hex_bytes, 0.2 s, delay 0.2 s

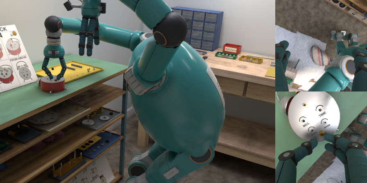R -349 476 1396, 0 100 0, 98 0 18, 13, tips 0 -16 146, 12 14 146, -12 15 147. L -130 231 991, 0 100 0, 11 0 99, 126, tips 0 75 145, 12 -74 147, -12 -74 147. Base. Camera 559, 2 36 93, 100 -6 0

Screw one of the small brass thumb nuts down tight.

81F7FE8477FF80081EE43800800800800800800800800800800800800800800800000800800800800800800800800800800800800
